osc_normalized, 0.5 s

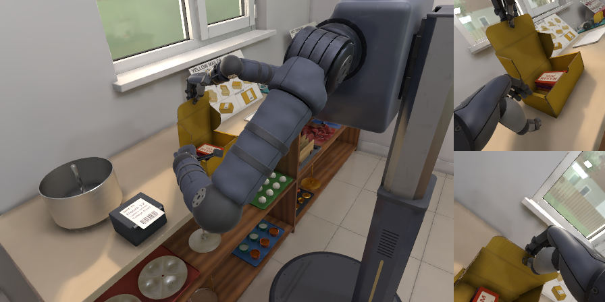R 611 46 1034, 40 2 -92, 91 7 40, 0, tips 15 39 124, 21 52 124, 4 51 126, -12 53 122, -27 54 109. L 514 165 848, 25 -41 -88, -75 49 -44, 53, tips 15 -13 124, 21 -80 125, 4 -80 125, -13 -81 122, -28 -83 109. Base. Camera -154 756 1433, 56 -64 -52, -78 -62 -8

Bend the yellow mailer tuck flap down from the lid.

[-0.160, -0.010, -0.043, 0.026, -0.346, 0.003, 1.00, 0.000, 0.000, 0.000, 0.000, 0.000, 0.000, 0.000, 0.000, 0.000, 0.000, 0.000, 0.000, 0.000, 0.000, 0.000, 0.000, 0.000, 0.000, 0.000, 0.000, 0.000, 0.21, 0.000, 0.000, 0.000, 0.000, 0.000, 0.000, 0.000, 0.000, 0.000, 0.000, 0.000, 0.000, 0.000, 0.000, 0.000, 0.000, 0.000, 0.000]
